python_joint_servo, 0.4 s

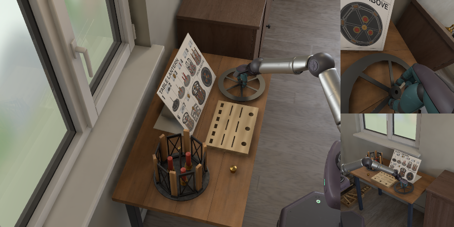R joints 55 70 23 59 -59 24 47, 578 -500 23, 0 0 -100, 61 -79 0, 16, tips 15 21 124, 17 59 127, 7 45 63, -10 43 56, -22 42 51. Torso joints 593. Base. Camera 410 1054 1631, 22 -60 -77, -96 -28 -5
arm.servo_j([0.962, 1.216, 0.402, 1.036, -1.025, 0.415, 0.824])
arm.gripper.move(0.016)
arm.move_thumb(0.015, 0.021, 0.124)
arm.move_index(0.017, 0.059, 0.127)
arm.move_middle(0.007, 0.045, 0.063)
arm.move_ring(-0.010, 0.043, 0.056)
arm.move_little(-0.022, 0.042, 0.051)
torso.move(0.593)
base.move(0.000, 0.000, 0.000)

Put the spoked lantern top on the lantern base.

arm.servo_j([0.967, 1.203, 0.411, 1.040, -1.019, 0.425, 0.814])
arm.gripper.move(0.002)
arm.move_thumb(0.019, 0.046, 0.118)
arm.move_index(0.020, 0.032, 0.115)
arm.move_ring(-0.010, 0.044, 0.055)
arm.move_little(-0.021, 0.042, 0.051)
